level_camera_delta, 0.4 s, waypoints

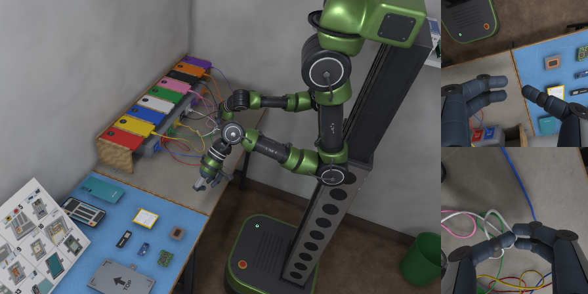R 101 1024 1218, -8 100 -2, 60 3 -80, 0, tips 0 -7 130, 12 6 131, -12 6 131. L 34 901 758, -7 100 2, -67 -3 -74, 18, tips 0 18 129, 12 -17 131, -12 -17 131. Base. Camera 1063, 6 68 73, 100 -9 0

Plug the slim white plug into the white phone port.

R498503536500463500500t500505497i500497498m500497498 L500500500500500500499t500500500i500501500m500500500 B500500500
